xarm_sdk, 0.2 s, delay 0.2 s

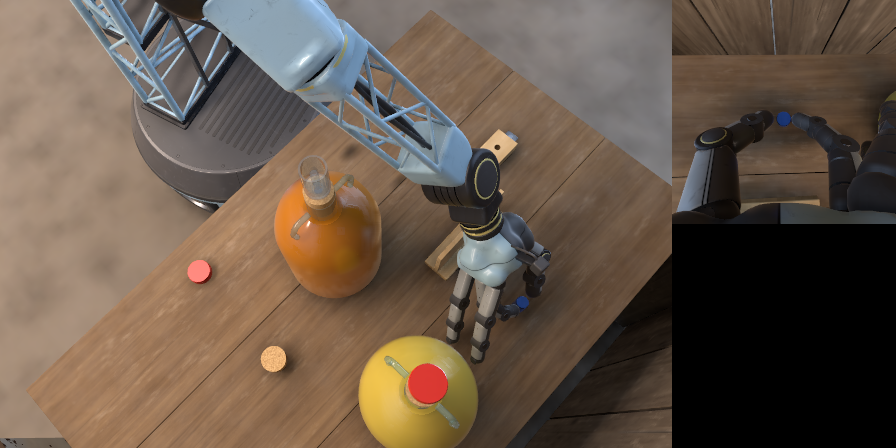R 894 -294 746, 58 -18 -79, -31 -95 -1, 24, tips 0 -27 175, 30 122 159, 0 21 176, -30 122 159. Camera 801 -588 1758, -22 24 -94, 87 50 -7
arm.set_servo_cartesian([894.2, -294.0, 746.3, -179.2, -37.6, -18.8])
arm.set_gripper_position(135)
arm.move_thumb(0.0, -26.6, 174.8)
arm.move_index(30.3, 122.0, 158.8)
arm.move_middle(0.0, 20.9, 176.5)
arm.move_ring(-30.3, 122.0, 158.8)

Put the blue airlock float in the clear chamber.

arm.set_servo_cartesian([893.8, -294.4, 743.6, -179.3, -37.7, -18.8])
arm.set_gripper_position(184)
arm.move_thumb(0.0, -29.1, 175.6)
arm.move_index(30.3, 124.4, 156.5)
arm.move_middle(0.0, 27.3, 177.8)
arm.move_ring(-30.3, 124.7, 157.3)
